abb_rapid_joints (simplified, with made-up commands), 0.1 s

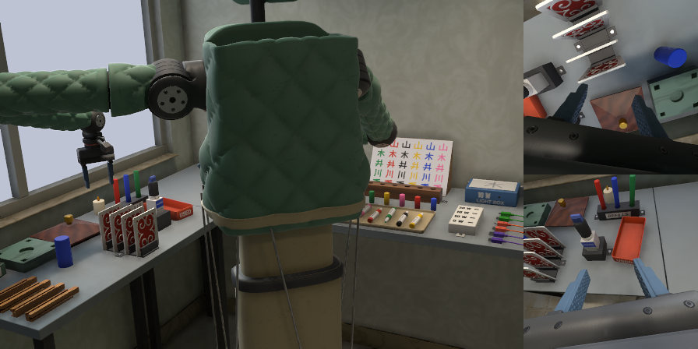R joints 54 36 -80 131 34 -56 -145, 569 103 231, 37 66 -65, 87 -49 0, 66. L joints 18 94 -38 136 78 -74 59, 460 472 232, -1 0 -100, -24 97 0, 67. Torso joints 874. Base. Camera -1462 374 771, 93 -22 -28, -24 -97 -5
T_ROB_R: MoveAbsJ [54.3,36.3,-79.7,130.6,34.4,-56.2,-145.3], v10, fine, tool0;
T_ROB_R: g_MoveTo 65.8;
T_ROB_L: MoveAbsJ [18.0,93.9,-37.9,135.7,78.1,-73.6,59.4], v10, fine, tool0;
T_ROB_L: g_MoveTo 66.8;
Set_torso [874.2];
Set_base [0.0,0.0,0.0];

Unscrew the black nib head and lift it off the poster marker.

T_ROB_L: MoveAbsJ [19.3,84.3,-34.1,134.8,75.8,-83.5,62.0], v400, fine, tool0;
T_ROB_L: g_MoveTo 62.7;
